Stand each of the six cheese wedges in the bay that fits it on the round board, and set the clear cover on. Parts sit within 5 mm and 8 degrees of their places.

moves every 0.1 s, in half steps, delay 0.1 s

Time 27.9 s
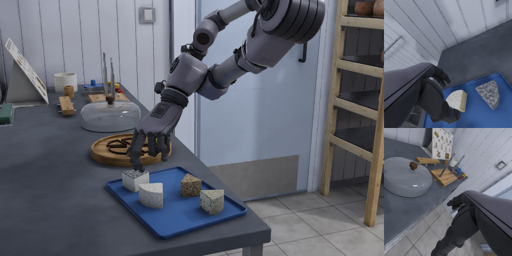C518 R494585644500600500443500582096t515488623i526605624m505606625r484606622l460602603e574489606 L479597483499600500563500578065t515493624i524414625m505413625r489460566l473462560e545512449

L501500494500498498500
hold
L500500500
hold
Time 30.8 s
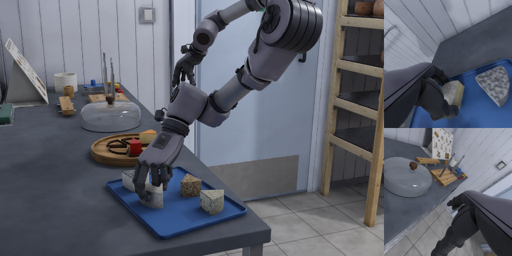C518 R494585644500600500443500582096t515488623i526605624m505606625r484606622l460602603e573489606 L479613482500600500562500579047t515485624i523423625m505423625r489460561l473462556e547519459

L500498500
L500488500r500499497l500500498
L500472500
L498446504r500499498l500499498
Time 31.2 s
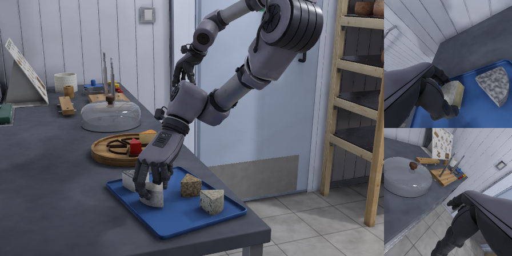C518 R494585645500600500443500582096t515488623i526605624m505606625r484606622l460602603e574489606 L479611482500600500562499579047t515485624i523423625m505423625r488459557l473462554e547518457

L493426513
L480432540500502500500i500507499r500499499l500499498
L467452574500504500500
L455478609
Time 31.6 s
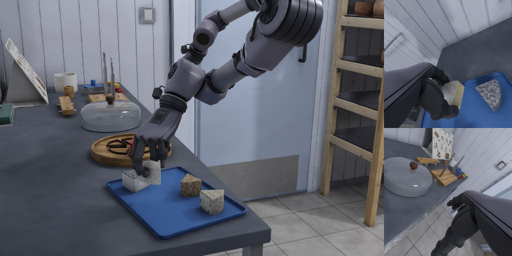C518 R494585644500600500443500582096t515488623i526605624m505606625r484606622l460602603e573489606 L476598490500600500563500578047t515485624i523423625m505423625r488458556l473461551e544517455

L447492626500504500500r500499499l500499499
L442500637502504500500
L444500635502504502500
L444500635502504502500
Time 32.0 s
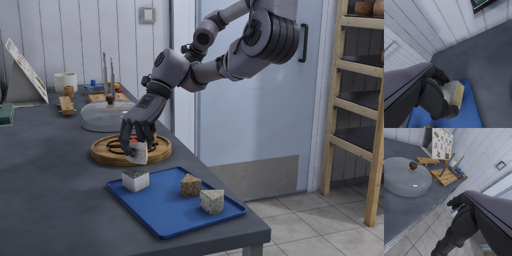C518 R494585644500600500443500582096t515488623i526605624m505606625r484606622l460602603e573489606 L465597517500600501565499576047t515485624i523423625m505423625r488457555l472460551e539529480

L445500632
L442498637500504500500
L443498631500504500500
L450498618502504502500
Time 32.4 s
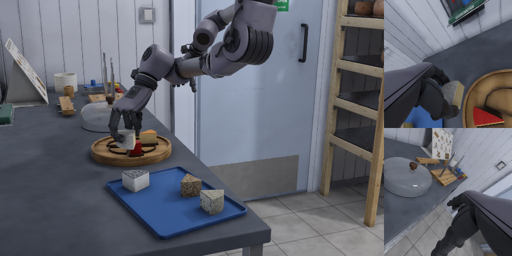C518 R494585644500600500443500582096t515488623i526605624m505606625r484606622l460602603e573489606 L455598541500600501567499575047t515485624i523423625m505423625r488457555l472460551e532531501

L460498597502504502500
L471500569
L480498544
L490500521
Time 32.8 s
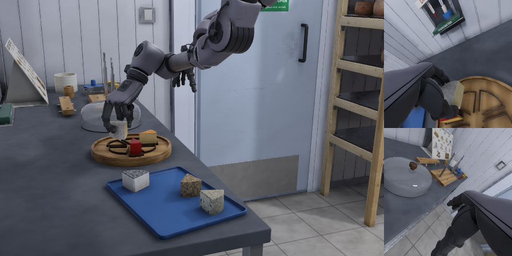C518 R494585645500600500443500582096t515488623i526605624m505606625r484606622l460602603e573489606 L447597560500600502568499573047t515485624i523423625m505423625r488457555l472460551e523527525

hold
hold
hold
hold
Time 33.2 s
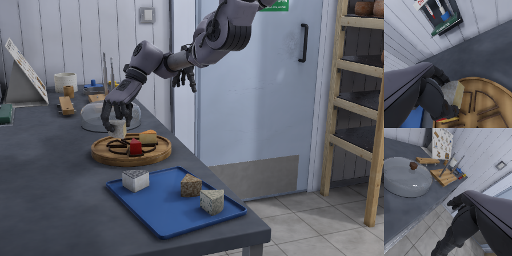C518 R494585644500600500443500582096t515488623i526605624m505606625r484606622l460602603e573489606 L446597561500600502568499573047t515485624i523423625m505423625r488457555l472460551e523527526

L498508500498500502500
L498518500495500507500
L502530502491500511500
L504536504487500513500
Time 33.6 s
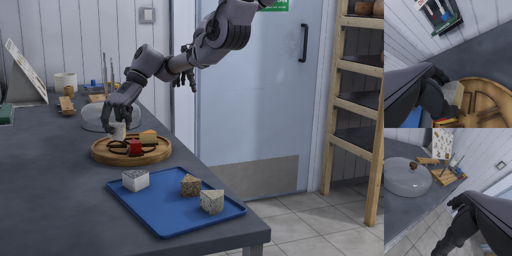C518 R494585644500600500443500582096t515488623i526605624m505606625r484606622l460602603e573489606 L446601561496600499568504573047t515485624i523423625m505423625r488457555l472460551e523526528

L504536504487500511500
L503530506491500509500
L502522504
L502514502
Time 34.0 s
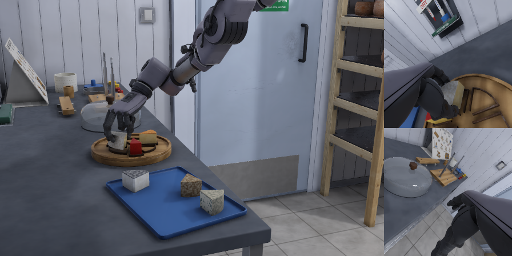C518 R494585645500600500443500582096t515488623i526605624m505606625r484606622l460602603e573489606 L447607561489599492567513573047t515485624i523423625m505423625r488457555l472460551e521523535

L505506506
L507504507
L505502506504500496500
L500502500507500491500
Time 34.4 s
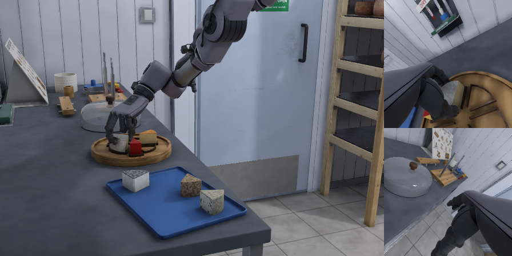C518 R494585645500600500443500582096t515488623i526605624m505606625r484606622l460602603e573489606 L448609563490599493568512573047t515485624i523423625m505423625r488457555l472460551e521523536

L495504494513500489500
L493506493515500486500
L493504493513500489500
L496502496507500493500
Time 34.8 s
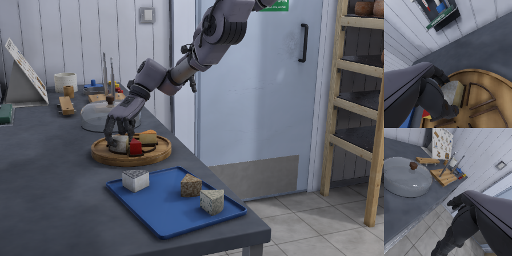C518 R494585644500600500443500582096t515488623i526605624m505606625r484606622l460602603e574489606 L447610562499600502568500573047t515485624i523423625m505423625r488457555l472460551e520524532

hold
hold
hold
L500502500t500494500i500503500m500502500
Lt500499500i500500501m500500501
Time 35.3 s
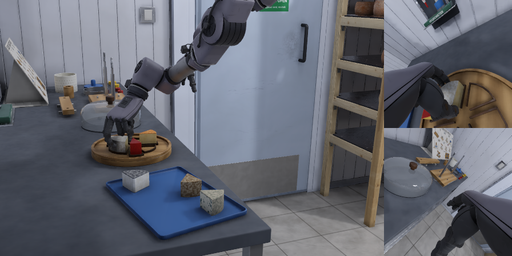C518 R494585645500600500443500582096t515488623i526605624m505606625r484606622l460602603e574489606 L447610561500600503568498573048t515486624i523423625m505423625r488457555l472460551e520524532

Lt500501500i500499500m500499500
hold
Li500499500m500499500
Lt500501500i500499500m500498500
Lt500504500i500496500m500496500
hold
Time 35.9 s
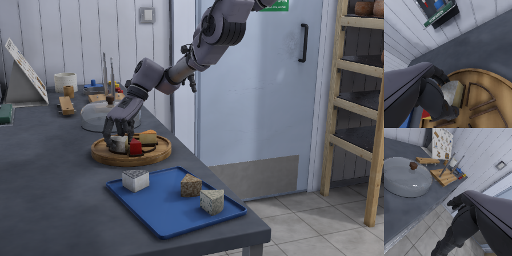C518 R494585644500600500443500582096t515488623i526605624m505606625r484606622l460602603e573489606 L447610561500600503568498573054t515489625i523420626m505420625r488457555l472460551e520524532

Lt500501500r500501503l500501503
Lr500503506l500501504
L498494500r500502507l500501505
L498482498r500501506l500501505
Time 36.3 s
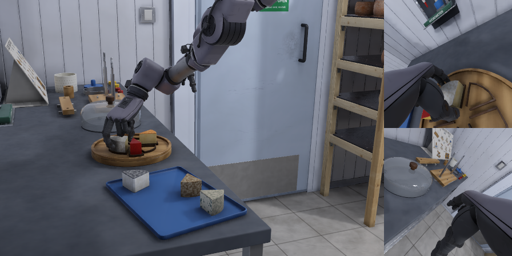C518 R494585644500600500443500582096t515488623i526605624m505606625r484606622l460602603e573489606 L447610562500600503568498573057t515490625i524418626m505418625r489459561l473461555e520524532

L502462496t500503500i500496500m500496500r500500504l500501504
L509442489500496500500r500501503l500501503
L525440471500488500500
L546458443500476498500r500500501l500500501
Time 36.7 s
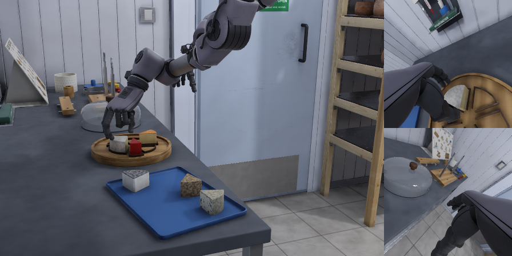C518 R494585645500600500443500582096t515488623i526605624m505606625r484606622l460602603e574489606 L449600559499600503565498576063t515492625i524414626m505414625r489460566l473463559e525528524

L568478417500466498500i500499500m500499500
L580492399498458498500
L588500394498456498500
L589502392498454498500
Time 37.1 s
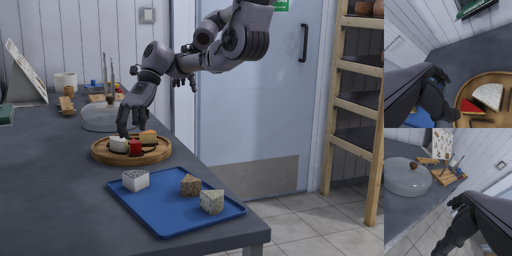C518 R494585644500600500443500582096t515488623i526605624m505606625r484606622l460602603e574489606 L464597540499600503543498590065t515493625i524413626m505413625r489460566l473463560e535532508

L591502388498452498500
L589502386498452498500
L589502388498454498500
L591502388498454498500
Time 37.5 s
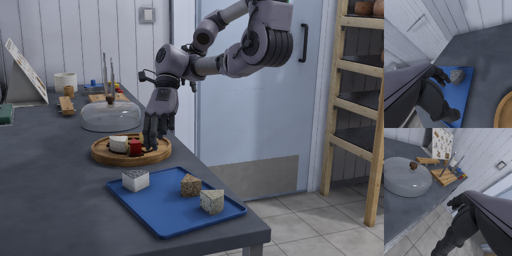C518 R494585645500600500443500582096t515488623i526605624m505606625r484606622l460602603e573489606 L482597518499600502512498599065t515493625i524413626m505413625r489460566l473463560e544531488

L584500399498456498500
L571500410498462498500
L555502430498470498500
L539502450498480498500
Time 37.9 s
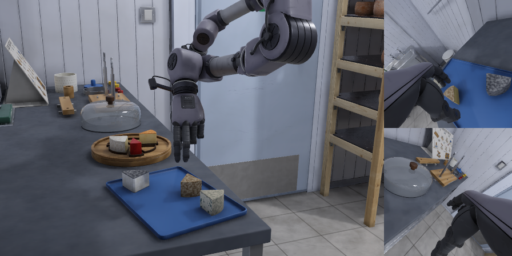C518 R494585644500600500443500582096t515488623i526605624m505606625r484606622l460602603e573489606 L496597499499600500486499599065t515493625i524413626m505413625r489460566l473463560e550526472

L523500471500488498500
L511500489500494498500
hold
L500500500
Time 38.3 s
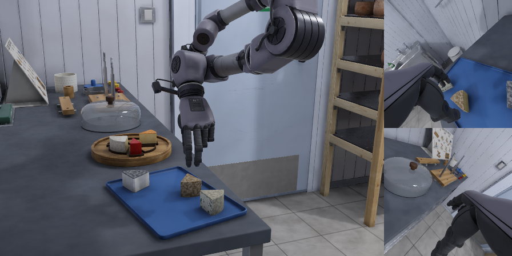C518 R494585645500600500443500582096t515488623i526605624m505606625r484606622l460602603e574489606 L500597495500600500480500598065t515493625i524413626m505413625r489460566l473463560e551524468

hold
hold
hold
L500510500
L500522498
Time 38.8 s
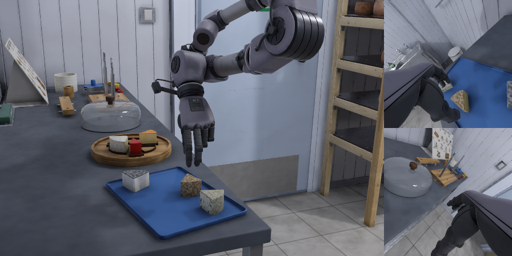C518 R494585644500600500443500582096t515488623i526605624m505606625r484606622l460602603e573489606 L500597495500600500480500598065t515493625i524413626m505413625r489460566l473463560e551524468

L502542500
L502560500
L500564500
L500556500t500499500i500501500m500502500
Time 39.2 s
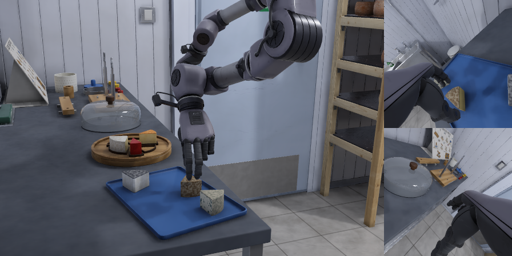C518 R494585645500600500443500582096t515488623i526605624m505606625r484606622l460602603e573489606 L500608495500600500480500598065t515493625i524413626m505413625r489460566l473463560e551526473

L500536500t501498500m500501500
L500518500t501493500i500503500m500503500r500500498l500500499
L500506500t500501500i500499500m500501500r500500501l500499500
Lt500497500i500502500m500503500r500501500l500500499
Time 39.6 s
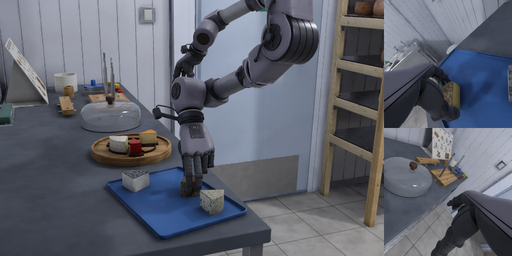C518 R494585644500600500443500582096t515488623i526605624m505606625r484606622l460602603e573489606 L500613495500600500480500598059t515489625i524415626m505415625r489460565l473462559e550527475

Lt500502500i500501500m500499500r500500501l500500501
Lt500499500m500501500
Lt500497500i500503500m500505500
Lt500496500i499507500m500505500
Lt500496500i500505500m500505500
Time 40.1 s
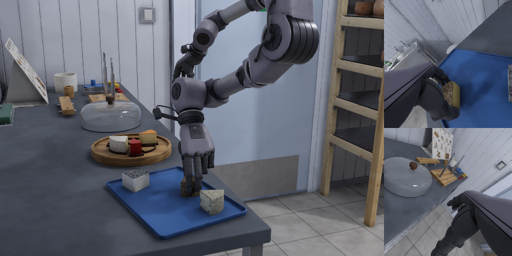C518 R494585644500600500443500582096t515488623i526605624m505606625r484606622l460602603e573489606 L500613495500600500480500598053t515487625i524419626m505420625r489460566l473462560e550527475

Lt500496500i500505500m500505500
Lt500500499i500501500m500501500
Lt500495499i500502499m500501499r500500499l500500499
Lt500490499i500504499m500503499r500500497l500500497
Lt501488499i500505499m500505499
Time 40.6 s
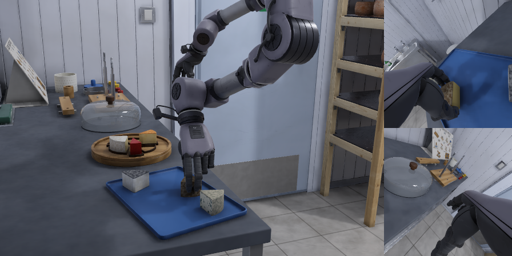C518 R494585644500600500443500582096t515488623i526605624m505606625r484606622l460602603e574489606 L500613495500600500480500598049t515486624i523422625m505422625r489460566l473462559e550527475

Lr500500497l500500497
Lt501489499i499507500m500507499r500500497
Lr500500497l500500498
Lr500500497l500500498
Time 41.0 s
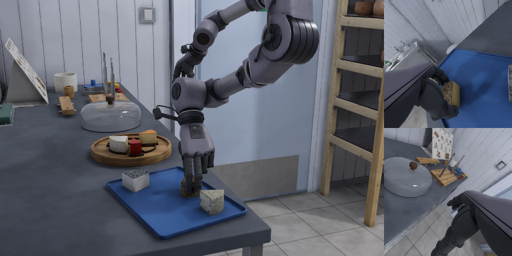C518 R494585644500600500443500582096t515488623i526605624m505606625r484606622l460602603e573489606 L500613495500600500480500598048t515485624i523422625m505423625r489460561l473462556e550527475

L500498500
L500488500t501488499m500505499r500499497l500499498
L500472500
L496446502500502500500
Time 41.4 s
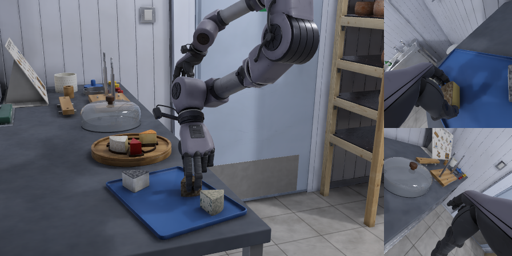C518 R494585645500600500443500582096t515488623i526605624m505606625r484606622l460602603e573489606 L500612495500600500480500598048t515485624i523423626m505423625r488459558l473462553e551527474

L491428511500508500500r500499499l500499498
L471434535500528500500
L452456563500550500500
L433478593500570500500r500499499l500499499
